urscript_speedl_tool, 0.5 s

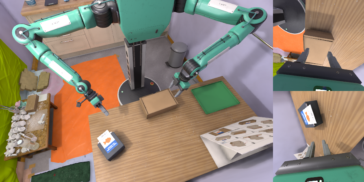R -210 754 328, 56 64 -52, -33 75 58, 26. L 223 743 474, -28 95 -11, 33 -1 -94, 66. Base. Camera 896, -3 84 54, 100 3 0

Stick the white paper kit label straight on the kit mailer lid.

speedl(in_tool([0.102, 0.002, -0.011, 0.25, 0.11, -0.19]), a=5) # right
rq_move(195) # right
speedl(in_tool([0.050, 0.038, -0.029, 0.00, -0.16, 0.00]), a=5) # left
rq_move(102) # left
set_base([0.000, 0.000, 0.000])
